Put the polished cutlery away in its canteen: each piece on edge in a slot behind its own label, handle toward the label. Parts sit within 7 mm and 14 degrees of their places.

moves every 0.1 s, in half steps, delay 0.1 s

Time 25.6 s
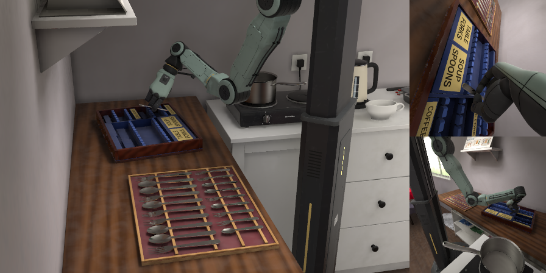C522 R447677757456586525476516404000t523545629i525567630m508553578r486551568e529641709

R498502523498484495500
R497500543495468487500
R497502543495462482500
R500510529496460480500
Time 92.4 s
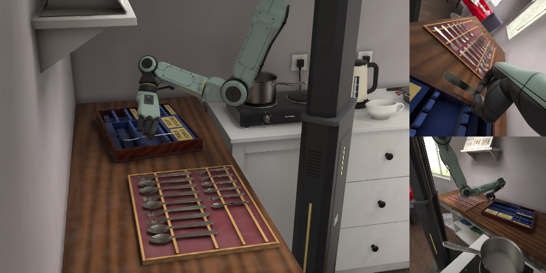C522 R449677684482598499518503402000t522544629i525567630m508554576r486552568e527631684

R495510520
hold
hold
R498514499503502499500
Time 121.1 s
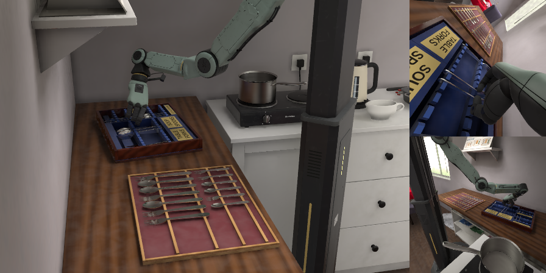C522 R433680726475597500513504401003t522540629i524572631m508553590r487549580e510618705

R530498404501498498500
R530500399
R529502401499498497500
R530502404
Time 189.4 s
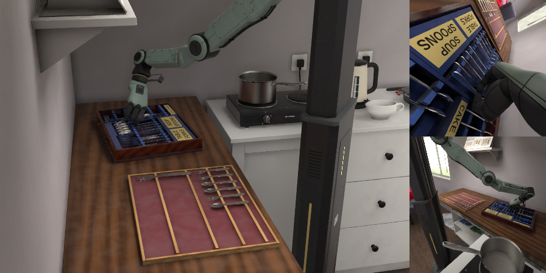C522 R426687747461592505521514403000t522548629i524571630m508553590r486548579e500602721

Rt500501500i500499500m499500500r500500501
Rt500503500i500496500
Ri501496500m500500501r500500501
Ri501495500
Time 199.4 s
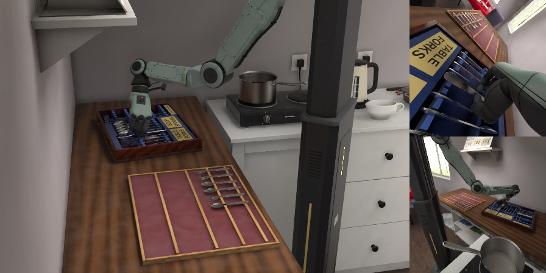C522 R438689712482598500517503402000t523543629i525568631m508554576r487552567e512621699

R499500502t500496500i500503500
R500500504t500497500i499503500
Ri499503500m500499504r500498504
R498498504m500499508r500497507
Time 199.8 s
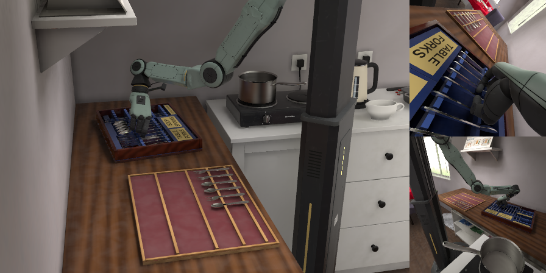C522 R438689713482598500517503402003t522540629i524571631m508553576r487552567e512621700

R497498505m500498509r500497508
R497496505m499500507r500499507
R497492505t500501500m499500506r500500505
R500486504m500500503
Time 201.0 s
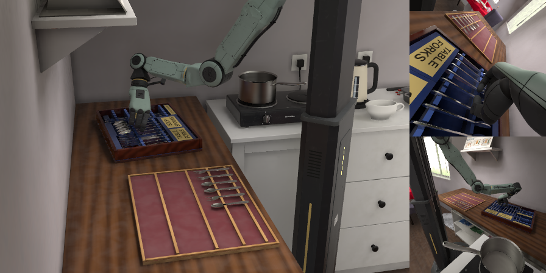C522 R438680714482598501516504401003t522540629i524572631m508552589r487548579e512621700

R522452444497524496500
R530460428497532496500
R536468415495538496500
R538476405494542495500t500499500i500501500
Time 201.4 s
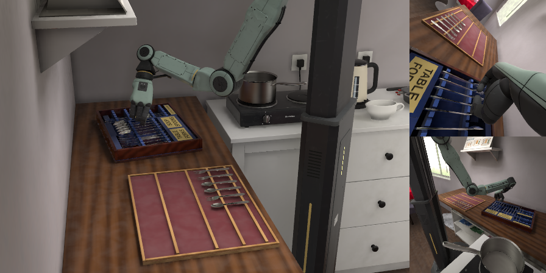C522 R444671699486599503492502400003t522540629i524572631m508552589r487548579e524629690

R540480402494546495500
R542482398493548497500
R544482394492548498500
R540484397492550498500
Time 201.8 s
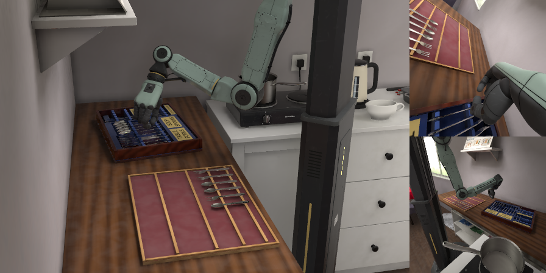C522 R453667677490599504457499410004t522539629i524573631m508553589r487548579e544636677

R530486404496552500500
R522488413498552504500
R517490422498546504500
R515492427496540503500
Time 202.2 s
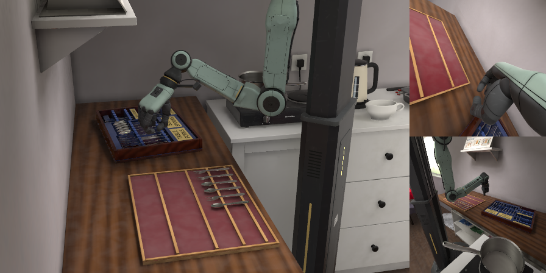C522 R459664657491599506426498432005t522539629i524573631m508553589r487548579e563637671

R512494428496536503500
R514494420494530499500
R517492413490526498500
R520492406487520498500
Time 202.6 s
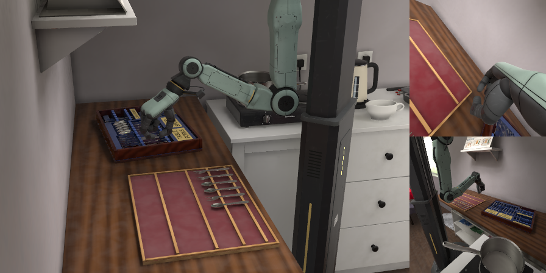C522 R462662640493600504412496453005t522539629i524573631m508553589r487548579e569637673

R527494397484516497500
R536494397480512495500
R542494398478510496500
R544496399479510497500
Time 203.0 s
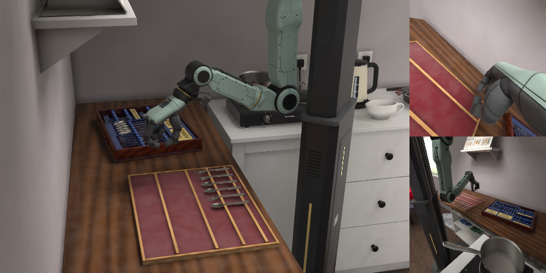C522 R470661616495600492407492463005t522539629i524573631m508553589r487548579e568637676

R546498402479512497500
R542498420486518498500
R537500440496526500500
R532500451498530504500
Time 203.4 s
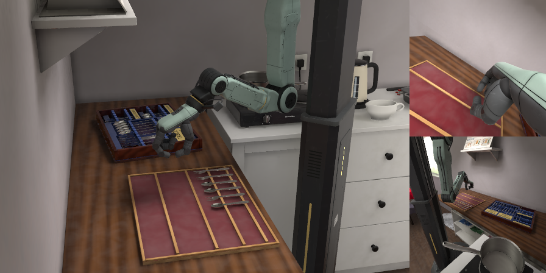C522 R479660598494599484403490478005t522539629i524573631m508553589r487548579e566637677

R533500454498532504500t500499500i500501500
R535500455501536503500
R535500455504540502500
R535498464508544502500
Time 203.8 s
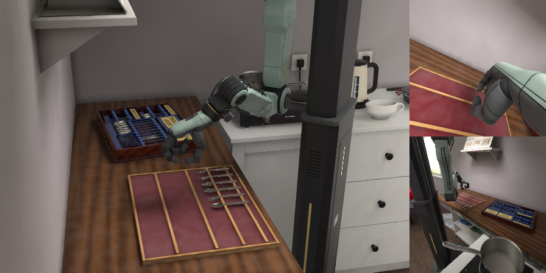C522 R486660588486598487401487506006t522539629i524574631m508553589r487548579e560638671

R536500480513548502500
R528500491511538501500
R513498500
hold
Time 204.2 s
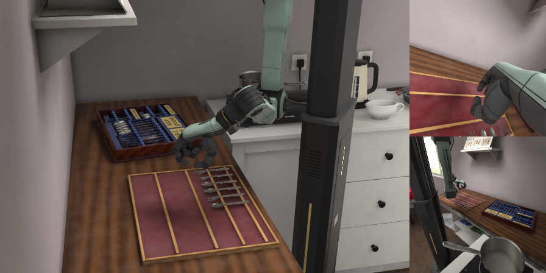C522 R492660585482598498406484530006t522539629i524574631m508553589r487548579e556637660

hold
hold
hold
R499502497
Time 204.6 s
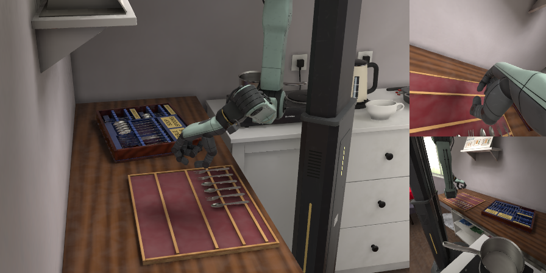C522 R492660586483599498406485529006t522539629i524574631m508553589r487548579e556637660

hold
R500500500
hold
hold
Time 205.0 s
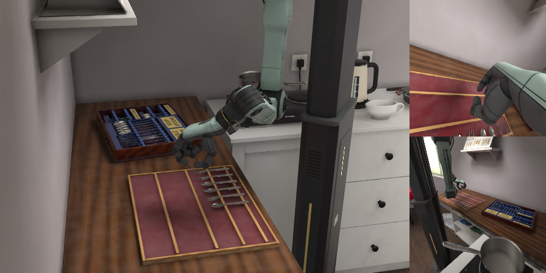C522 R492660586483599498406485529006t522539629i524574631m508553589r487548579e556637659

B500500501
B500500505
B500500513
B500500523
R501500498 B500500532
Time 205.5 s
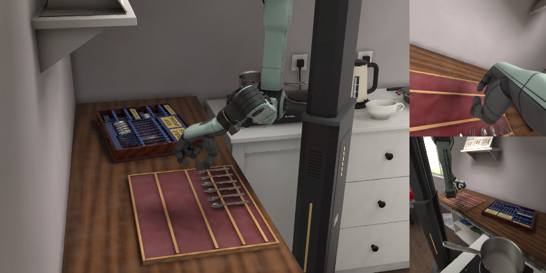C522 R494660583483599497405485527006t522539629i524574631m508553589r487548579e556637658

B500500539
B500500546
R502500501 B500500551
R502500501 B500500556
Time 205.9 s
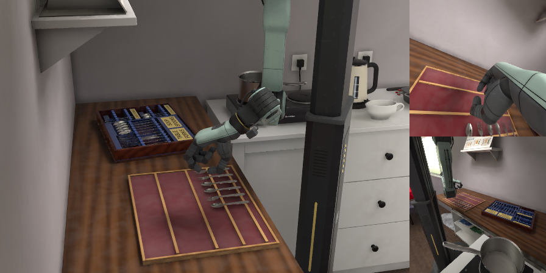C522 R505660573484599495402485514006t522539629i524574631m508553589r487548579e557637655

B500500560
B500500563
B500500564
B500500564
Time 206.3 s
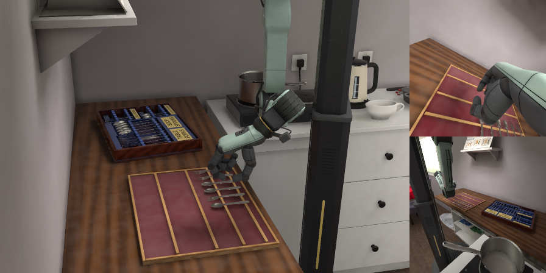C522 R523660561485599492401485496006t522539629i524574631m508553589r487548579e559637652

B500500563
B500500560
B500500556
B500500551
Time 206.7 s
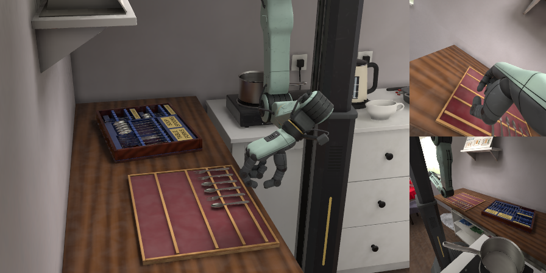C522 R543660552487599490404484477006t522539629i524574631m508553589r487548579e561637648

B500500546
B500500539
B500500531
B500500523
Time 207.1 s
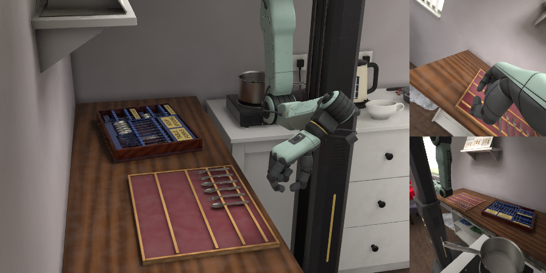C522 R558660549488599488408484464006t522539629i524574631m508553589r487548579e563637646

B500500514
R498500501
B493500500
B481500500
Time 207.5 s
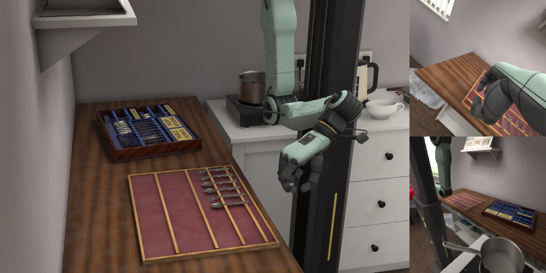C522 R563660548489599487409485461006t522539629i524574631m508553589r487548579e564637646

B468500500
B458500500
B451500500
B449500500
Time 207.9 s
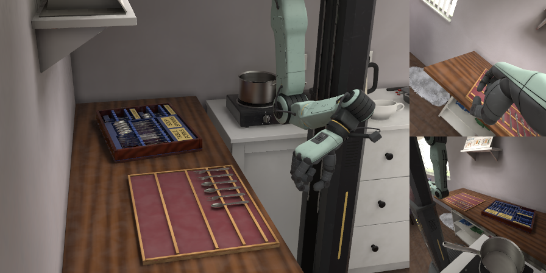C522 R578660551489599487409485461006t522539629i524574631m508553589r487548579e581637650

R497500499 B451500500
B457500500
B466500500
B479500500
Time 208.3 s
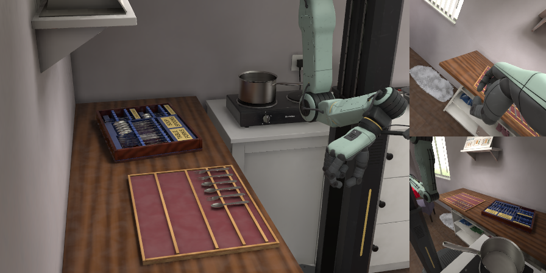C522 R598660556488599487409484461006t522539629i524574631m508553589r487548579e600637654

B491500500
B499500497
B501500491
B501500483
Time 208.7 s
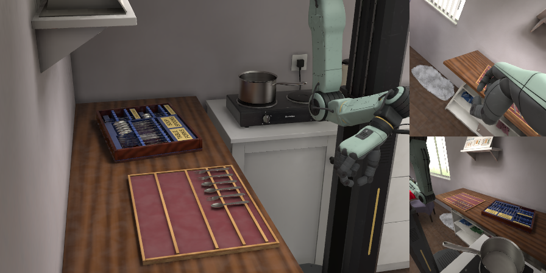C522 R601660557488599488409484461006t522539629i524574631m508553589r487548579e602637655

B500500477
R504498503500502500500 B500500471
B500500465
B500500459
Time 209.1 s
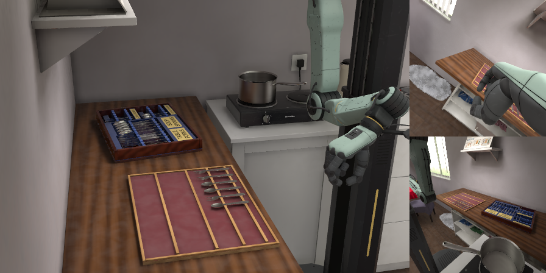C522 R592660558487599489406485469006t522539629i524574631m508553589r487548579e601637656

B500500454
R498500501 B500500450
B500500446
R500500500 B500500442
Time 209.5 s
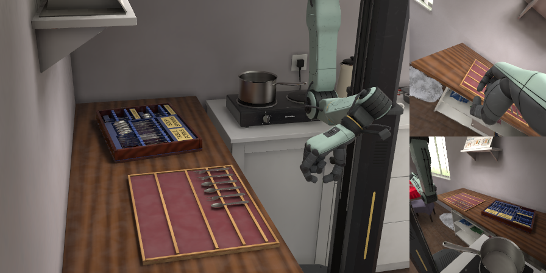C522 R575660563486599491403485484006t522539629i524574631m508553589r487548579e599637659

B500500439
B500500436
B500500435
B500500434
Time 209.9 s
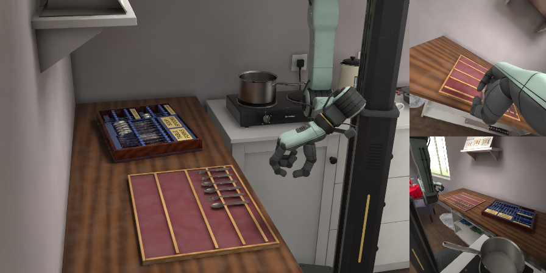C522 R555660573485599493401485503006t522539629i524574631m508553589r487548579e597637662

B500500433
B500500433
B500500434
B500500436
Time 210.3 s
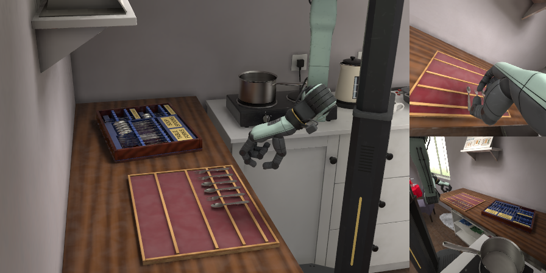C522 R537660588484599497404485523006t522539629i524574631m508553589r487548579e595637667

B500500438
B500500441
B500500444
B500500448
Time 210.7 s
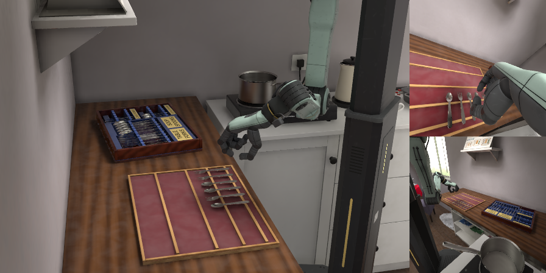C522 R522660605483599500410485541006t522539629i524574631m508553589r487548579e595637671

B500500452
B500500457
B500500463
B500500469
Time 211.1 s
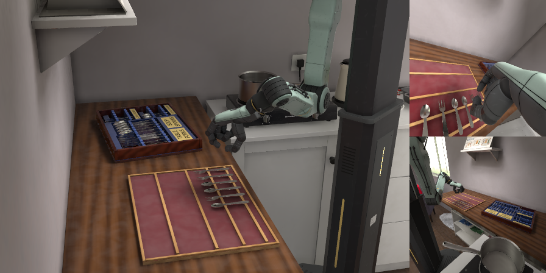C522 R514660619483599502417485553006t522539629i524574631m508553589r487548579e595637674

B500500475
R500500498 B500500481
B500500487
hold
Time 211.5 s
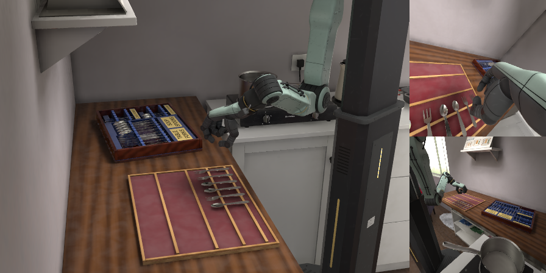C522 R510660627484599503421485559006t522539629i524574631m508553589r487548579e595637675

hold
hold
R500498500 B500500500
R500490500e500490500
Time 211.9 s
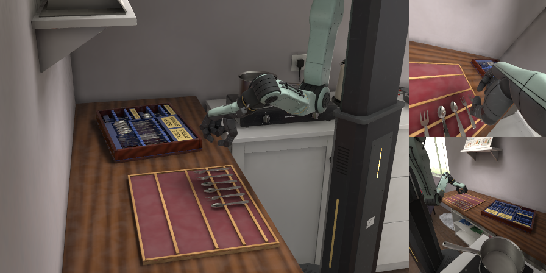C522 R510660627484599504421485560006t522539629i524574631m508553589r487548579e595637675

R500482500e500482500
R500484500e500482500
hold
R500498500
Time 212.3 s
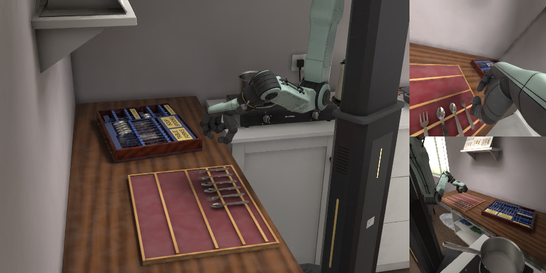C522 R510657627484599504421485560006t522539629i524574631m508553589r487548579e595634675

hold
hold
R500504500
R503520494500502500500
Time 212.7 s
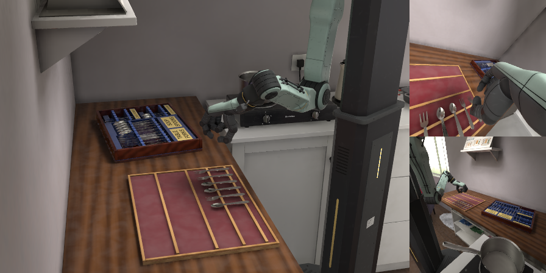C522 R510657627484599504421485560006t522539629i524574631m508553589r487548579e595634675

R508540485500506500500
R511560473498512502500
R514572461496518504500
R519570452496524504500
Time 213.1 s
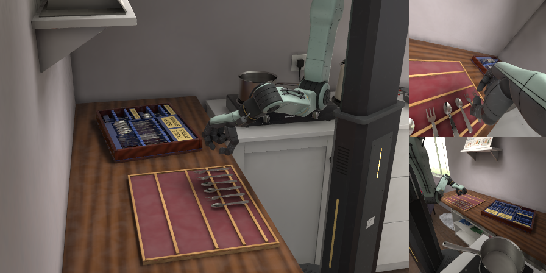C522 R512670621482598504427484567006t522539629i524574631m508553589r487548579e595633672

R522558448496528504500
R522542444494530503500
R520528442493532505500
R519520434493532507500
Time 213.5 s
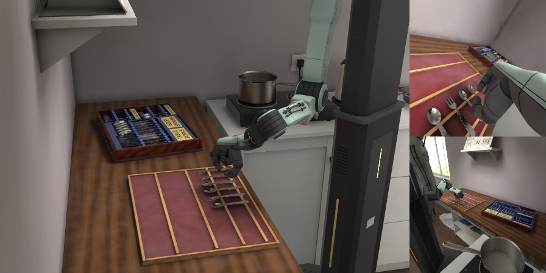C522 R517680609479598505445484582006t522539629i524574631m508553589r487548579e590630659

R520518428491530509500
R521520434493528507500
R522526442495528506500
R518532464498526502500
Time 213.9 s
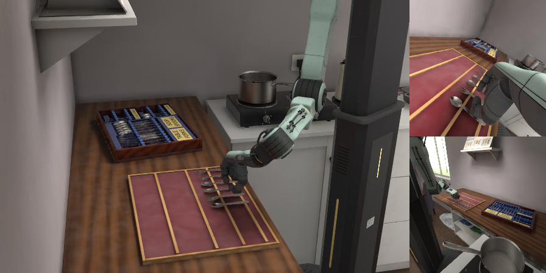C522 R521684596474596506464485592006t522539629i524574631m508553589r487548579e586625646

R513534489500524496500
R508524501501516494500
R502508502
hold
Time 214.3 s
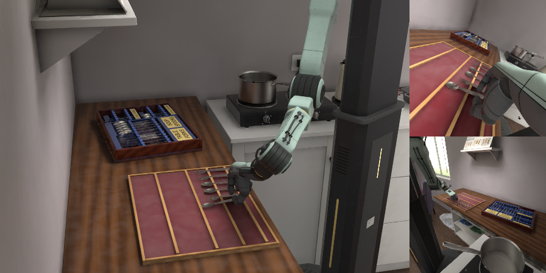C522 R523690593476597510478485596006t522539629i524574631m508553589r487548579e581618635

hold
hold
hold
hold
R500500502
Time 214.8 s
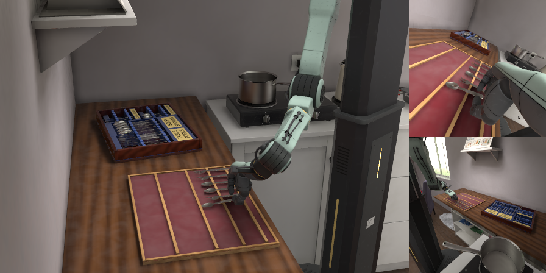C522 R523690593477597509478485596006t522539629i524574631m508553589r487548579e581619635

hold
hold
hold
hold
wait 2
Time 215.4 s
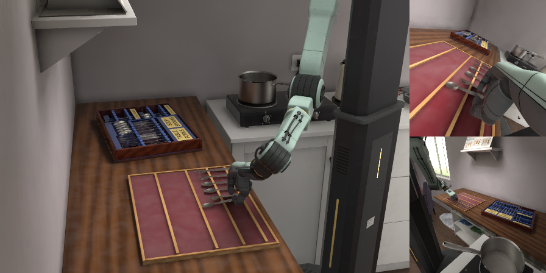C522 R523690593477597509478485596006t522539629i524574631m508553589r487548579e581619635

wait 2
R495500508500492500500
R488500515500486500500t500499500i500501500
R486500519500484500500
R488500517500484500500
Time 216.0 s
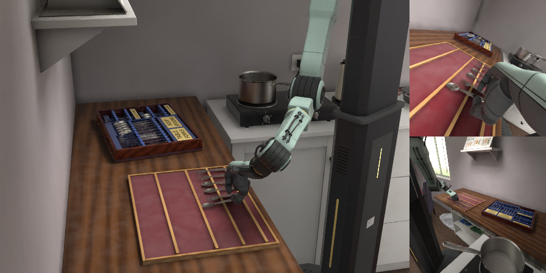C522 R521690596476597508470485594007t522538629i524575631m508553589r487548579e583622640

R493500509500490500500
R498500502500496502500
hold
hold
